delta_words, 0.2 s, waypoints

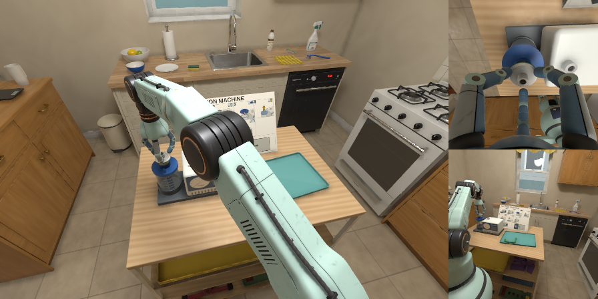R -229 496 525, 2 100 -4, 94 -3 -33, 43, tips 0 -30 146, 25 14 147, -26 15 146. Base. Camera 704, 0 67 74, 100 0 0

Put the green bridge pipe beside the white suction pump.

R open 1t500499500i501501500m500499500 B500500500
